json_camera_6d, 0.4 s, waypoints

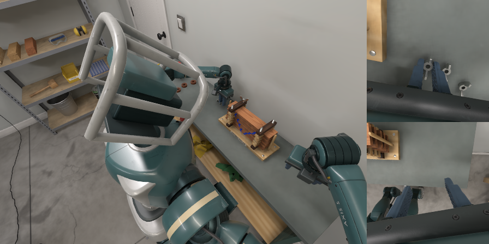R 360 155 516, 28 46 84, 73 46 -50, 64. L 234 -117 1016, 11 64 76, -53 -61 58, 17. Base. Camera 750, -11 -64 -76
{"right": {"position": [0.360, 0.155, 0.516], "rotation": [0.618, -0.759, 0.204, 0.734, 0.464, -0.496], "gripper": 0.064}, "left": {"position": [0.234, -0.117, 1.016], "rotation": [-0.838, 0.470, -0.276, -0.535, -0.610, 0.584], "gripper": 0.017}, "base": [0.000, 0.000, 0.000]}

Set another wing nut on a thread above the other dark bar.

{"right": {"position": [0.360, 0.155, 0.516], "rotation": [0.618, -0.759, 0.204, 0.734, 0.464, -0.496], "gripper": 0.064}, "left": {"position": [0.227, -0.155, 0.969], "rotation": [-0.838, 0.470, -0.276, -0.535, -0.610, 0.584], "gripper": 0.000}, "base": [0.000, 0.000, 0.000]}
